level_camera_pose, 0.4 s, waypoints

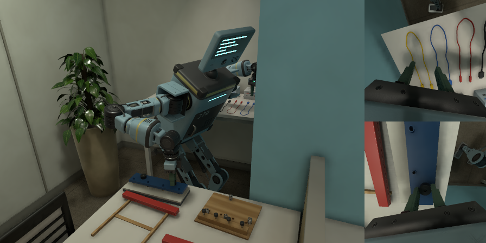R -75 733 1068, 0 100 0, 18 0 98, 29. L 503 616 1928, 0 100 1, -61 -1 79, 50. Base. Camera 1547, -2 38 92, 100 5 0
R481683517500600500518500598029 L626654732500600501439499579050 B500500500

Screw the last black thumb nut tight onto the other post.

R481683517500600500466500594041 L626654732501600501440499580050 B500500501
